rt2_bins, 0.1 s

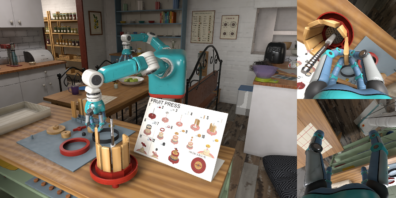R 393 -280 319, 0 0 -100, 0 100 0, 126, tips 0 -73 123, 72 0 123, 0 72 123, -72 0 123. L 239 811 222, 0 0 -100, 55 83 0, 14, tips 0 13 123, 15 0 123, 0 -14 123, -14 0 122. Base. Camera -121 1615 632, 16 -94 -31, -99 -17 0

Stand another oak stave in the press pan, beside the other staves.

0 128 128 128 128 128 128 0 128 128 128 128 128 128 128 128 128 128 128 128 128 128 125 128 128 128 254 128 128 128 128 128 128 128 127 128 128 128 128 128 128 128
